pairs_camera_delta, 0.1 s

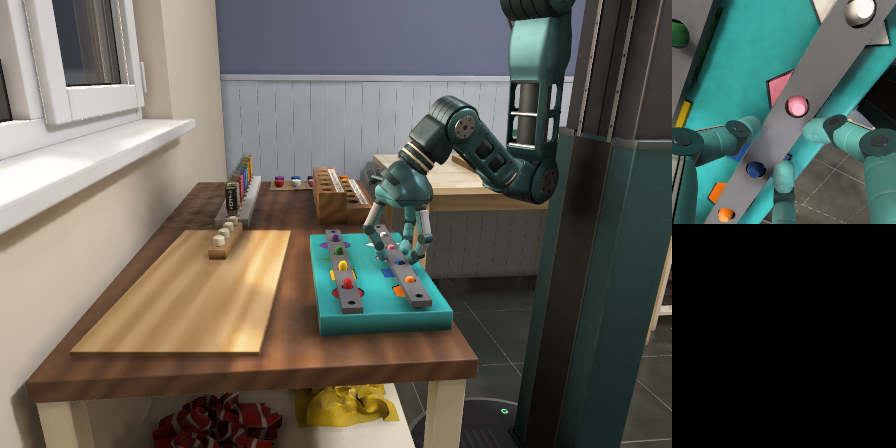R 113 50 811, -3 95 30, 99 0 10, 37, tips 0 -29 152, 22 13 151, -23 13 151. Base. Camera 1154, 1 -95 -31

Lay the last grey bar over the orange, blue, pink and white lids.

position x=+0 y=+7 z=+2 rotation rx=-0.1 ry=+0.0 rz=+0.1 grip=-15 thumb thumb_x=+0 thumb_y=+12 thumb_z=-4 index index_x=-2 index_y=-6 index_z=-2 middle middle_x=+3 middle_y=-6 middle_z=-1 | base forward=+0 left=+0 turn_left=+0.0
